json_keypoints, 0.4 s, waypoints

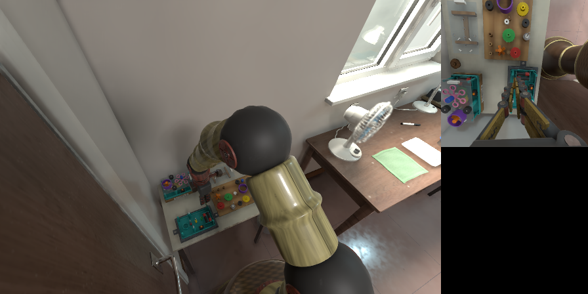R 483 181 148, 0 -1 -100, -95 -32 0, 3. Camera 55 180 976, 66 -12 -74, -17 -99 0
{"arm": {"points": [482.6, 181.8, 268.4, 493.9, 184.4, 148.4, 471.8, 176.9, 148.4]}}

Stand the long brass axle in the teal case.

{"arm": {"points": [442.0, 211.9, 246.4, 450.7, 214.5, 126.3, 431.8, 208.1, 126.5]}}
